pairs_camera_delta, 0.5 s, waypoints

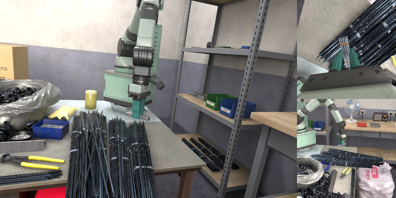R -42 60 768, -10 97 23, -42 17 -89, 22. Camera 375, 10 -97 -24

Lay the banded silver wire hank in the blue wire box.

position x=-192 y=-22 z=+1 rotation rx=+1.8 ry=-14.3 rz=-3.4 grip=-22
